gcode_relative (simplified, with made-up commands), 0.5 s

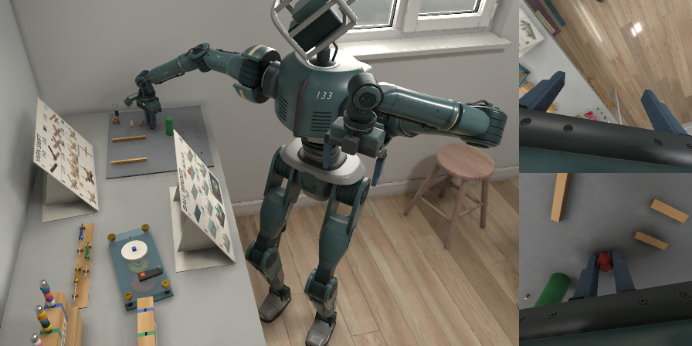R 28 -774 813, 0 0 -100, -15 -99 0, 21. L 358 260 1249, 0 0 -100, -4 100 0, 110. Base. Camera 1192 560 1932, -65 -43 -63, -56 83 2

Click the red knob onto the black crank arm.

T1 G91 G1 X0.5 Y1.3 Z0.0 A0.0 B0.0 C0.0 S0.4
